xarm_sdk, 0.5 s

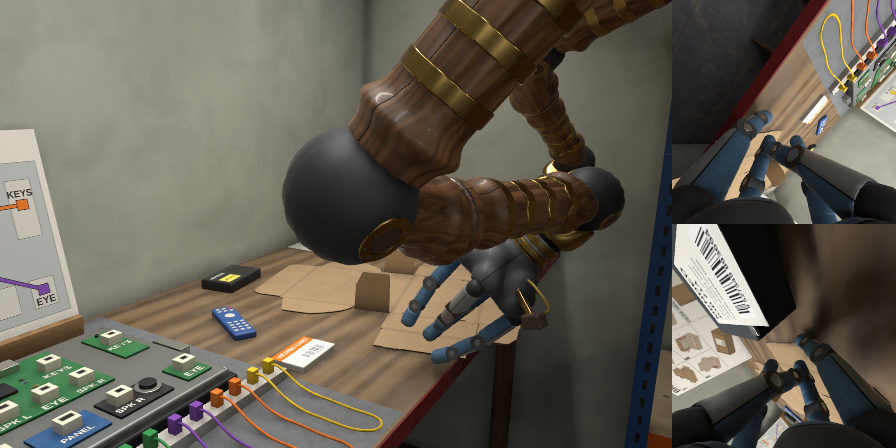R 718 -500 50, 62 28 -73, -59 78 -20, 0, tips 0 29 159, 32 5 189, -1 38 190, -32 4 190. L 473 67 66, 61 31 -73, -24 95 20, 0, tips 0 -25 162, 32 -6 189, -1 -34 190, -32 -4 189. Base. Camera 30 726 401, 68 -70 -22, -72 -70 1
right.set_servo_cartesian([718.2, -500.1, 50.3, -164.8, 40.6, -133.0])
right.set_gripper_position(0)
right.move_thumb(0.0, 29.3, 158.7)
right.move_index(32.3, 5.2, 189.4)
right.move_middle(-0.9, 37.9, 190.5)
right.move_ring(-31.6, 3.7, 189.7)
left.set_servo_cartesian([472.6, 67.2, 66.3, 165.0, 40.6, -175.5])
left.set_gripper_position(0)
left.move_thumb(0.0, -25.5, 162.3)
left.move_index(32.4, -5.7, 189.1)
left.move_middle(-0.9, -34.2, 189.8)
left.move_ring(-31.9, -3.8, 189.4)
base.move(0.0, 0.0, 0.0)

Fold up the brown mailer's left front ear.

right.set_servo_cartesian([702.6, -467.6, 44.1, -164.7, 40.6, -133.2])
right.move_thumb(0.0, 31.1, 157.6)
right.move_index(32.3, 5.7, 190.0)
right.move_middle(-0.9, 35.8, 190.1)
left.set_servo_cartesian([472.5, 67.4, 66.3, 165.1, 40.7, -175.4])
left.move_thumb(0.0, -26.6, 161.3)
left.move_index(32.0, -6.1, 189.4)
left.move_middle(-0.9, -32.8, 189.4)
left.move_ring(-31.9, -4.0, 189.2)
base.move(-0.1, -0.1, 0.0)
